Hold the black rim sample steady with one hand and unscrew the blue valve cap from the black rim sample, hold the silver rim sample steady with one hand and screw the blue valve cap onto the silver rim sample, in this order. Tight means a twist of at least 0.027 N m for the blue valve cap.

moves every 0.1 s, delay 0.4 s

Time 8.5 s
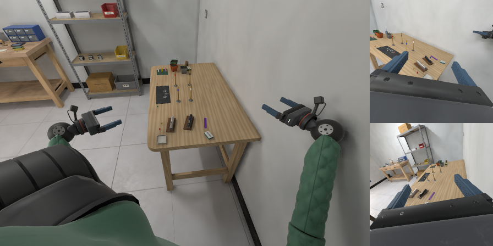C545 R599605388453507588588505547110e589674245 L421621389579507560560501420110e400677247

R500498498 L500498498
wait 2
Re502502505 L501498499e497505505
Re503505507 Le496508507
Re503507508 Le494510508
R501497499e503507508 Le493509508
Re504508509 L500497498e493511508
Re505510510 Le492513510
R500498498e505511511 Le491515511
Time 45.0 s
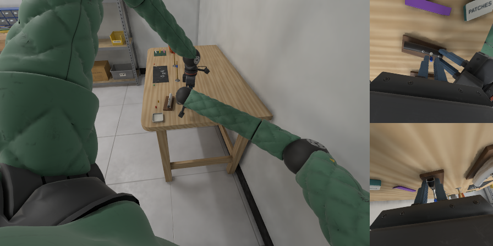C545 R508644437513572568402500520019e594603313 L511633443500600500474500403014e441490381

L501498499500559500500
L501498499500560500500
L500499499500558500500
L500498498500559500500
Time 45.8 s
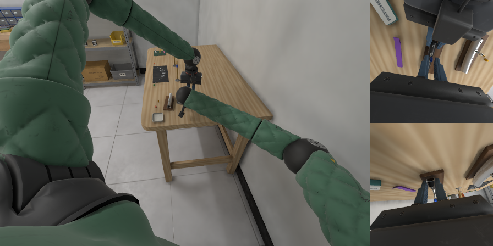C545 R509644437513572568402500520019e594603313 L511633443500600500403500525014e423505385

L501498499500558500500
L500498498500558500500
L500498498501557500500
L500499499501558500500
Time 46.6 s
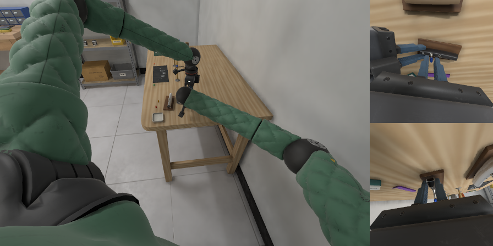C545 R509644437514572568402500520019e594603313 L511633443500600500534500594014e414517386

L500498498501559500500
L500498498501555500500
L500498499500536500500
L500499499500514500500
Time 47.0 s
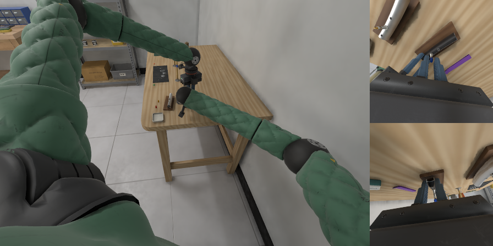C545 R509644437513572568402500520019e594603313 L511633443500600500596500528014e411521387

hold
L500498498500500500495
hold
L500498498500500500495
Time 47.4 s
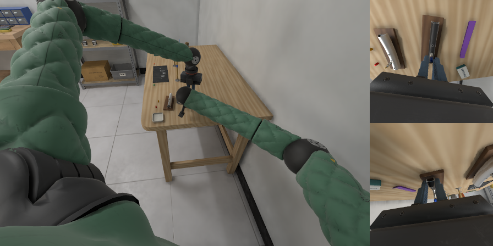C545 R509644437513572568402500520019e594603313 L511633443500600500595500468014e410523387

L500498499500500500497
hold
L500498499501500501497
hold
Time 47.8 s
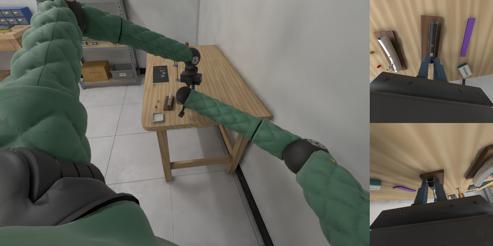C545 R509644437513572568402500520019e594603313 L511633443500600500594500466009e410523387

L500498499500499500500
hold
L500498499500500500500
hold
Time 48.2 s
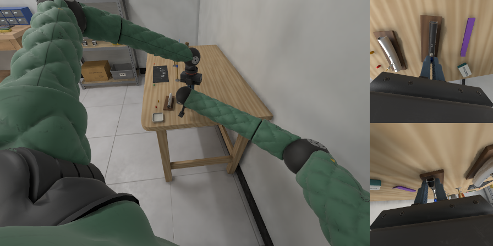C545 R509644437513572568402500520019e594603313 L511633443500600500594500466007e410523387

L500498499501496500500
L500498499500477500500e511497503
L500498499500456500500
L500498499500444500500
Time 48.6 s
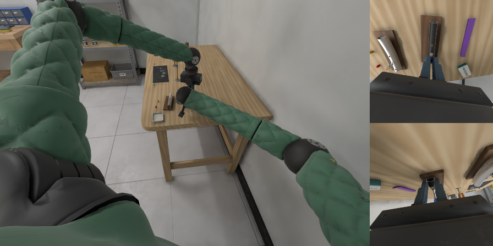C545 R509644437513572568402500520019e594603313 L511633443500600500594500466007e410523387

L500498499501441500500
L500498499500441500500
L500498499500441500500
L499498499500441500500
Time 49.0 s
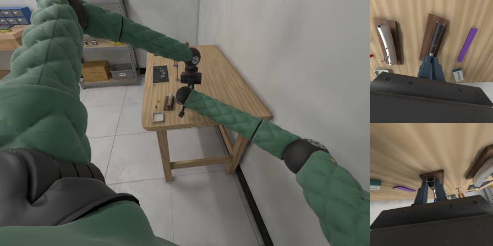C545 R509644437513572568402500520019e594603313 L511633443500600500600500507007e412519387

L499498499500442501500
L499498499500441501500
L500498498500441500500
L500498498500441500500
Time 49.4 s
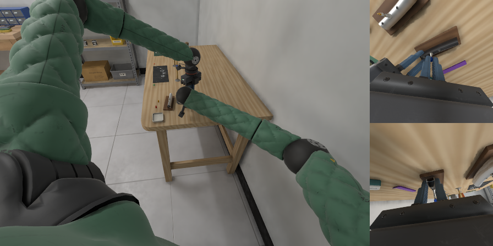C545 R509644437513572568402500520019e594603313 L511633443501600500562500579007e415515386

L499498498500441500500
L499498498500441501500
L499498498500441501500
L500498498500440500500
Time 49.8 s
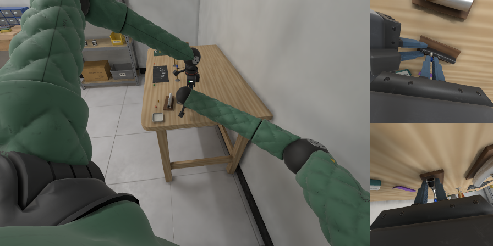C545 R509644437513572568402500519019e594603313 L511633443501600500483500599007e419509386

L500498498500442500500
L500498498500442500500e526489501
L500498498500441500500
L500498498500441500500e531488500
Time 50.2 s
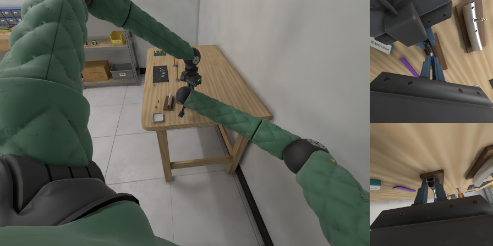C545 R509644437513572568402500519019e594603313 L511633443500600500422500562007e424504385

L500498498499441500500
L500498498500442500500e534489499
L500498498500443500500
L501498498500443500500e526497501
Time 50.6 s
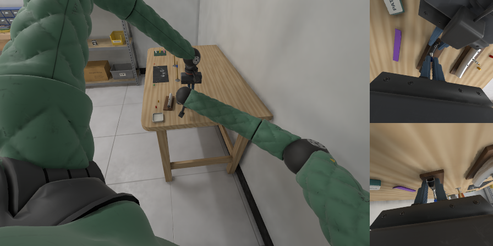C545 R509644437513572568402500519019e594603313 L511633443500600500404500473007e434494383

L500498498500446500500e513506504
L500496499500465500500e501511506
L500495499e495513507
L500495499500498500500e497513507
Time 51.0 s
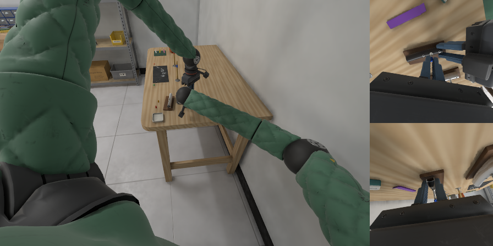C545 R508644437513572568402500519019e594603313 L511633443500600500446500416007e443488380

Le500511506
hold
L501498498
hold
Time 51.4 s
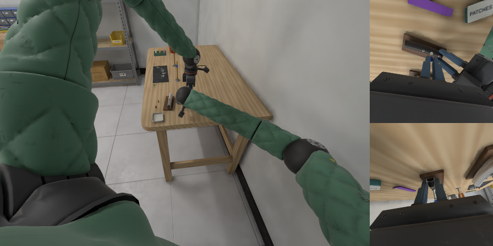C545 R508644437513572568402500520019e594603313 L511632443500600500495500400007e444487380

hold
hold
L500494499e498511506
R501501499500500500518 L500488499e491511505
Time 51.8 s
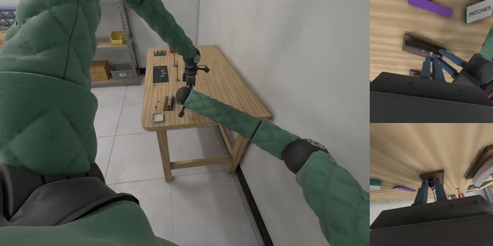C545 R508644437513572568402500520019e594603313 L511632443500600500495500400007e444487380

R501500499 L499480499e484510504
R501497499 L497475498500499500500e476511503
R499482496 L485472495500498500500e460513500
R496470491 L470474492500497500500e454510496
R486464488500498500500 L457482491500497500500
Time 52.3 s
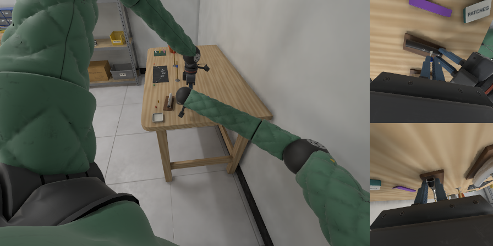C545 R509644437513572568402500520027e594603313 L511629443500600500495500400007e441487380

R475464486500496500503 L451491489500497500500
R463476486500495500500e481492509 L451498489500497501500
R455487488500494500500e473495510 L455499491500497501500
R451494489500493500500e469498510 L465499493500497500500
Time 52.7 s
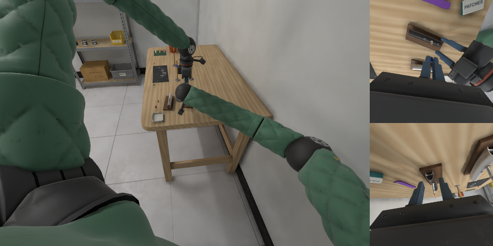C545 R506635435513572568402500518037e595599313 L500619441500600500498500400007e420487375

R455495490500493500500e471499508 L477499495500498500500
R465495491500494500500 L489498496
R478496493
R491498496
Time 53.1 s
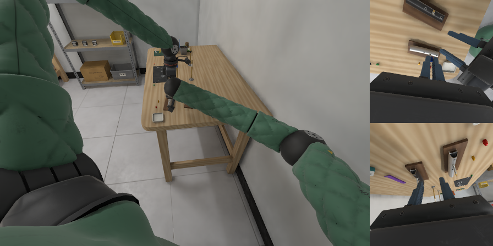C545 R492629431508572569401500512040e591597316 L484619438500600500502500400007e409486371

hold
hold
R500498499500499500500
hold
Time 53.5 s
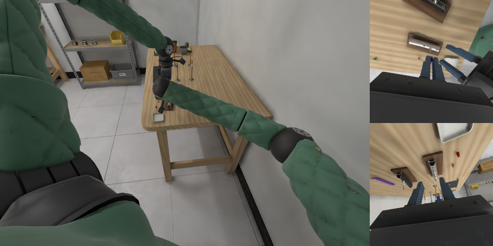C545 R479628428504572569400500505040e583596318 L480619438500600500503500400007e404486369

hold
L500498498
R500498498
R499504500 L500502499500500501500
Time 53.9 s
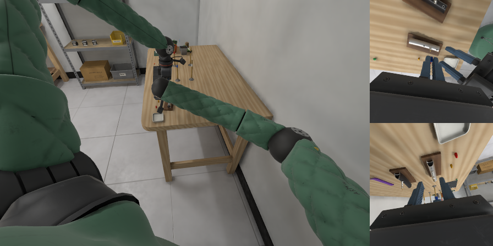C545 R479628428503572569400500504040e582596318 L480619438500600500503500400007e404486369

R497513504 L500508500500500503500
R497522507500500500497 L500514500500500505500
R498527507 L500517500500500506500
R500526506e487511498 L500516499500500505500
R501520505e489507499 L500512499500500503500
